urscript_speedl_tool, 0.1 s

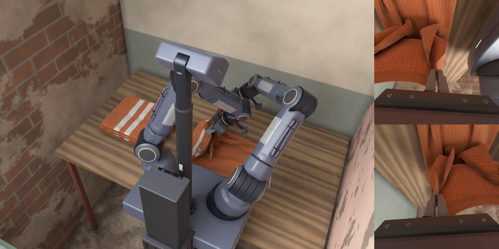R 183 1106 1219, -53 80 27, -46 0 -89, 4. L 96 1106 1057, -53 80 26, -45 -1 -89, 4. Base. Camera 1340, 0 71 70, 100 0 0

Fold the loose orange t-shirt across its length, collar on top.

speedl(in_tool([0.097, -0.003, 0.002, 0.02, -0.14, -0.04]), a=5) # right
rq_move(249) # right
speedl(in_tool([0.095, 0.001, 0.003, 0.03, -0.15, -0.02]), a=5) # left
rq_move(251) # left
set_base([0.000, 0.000, 0.00])
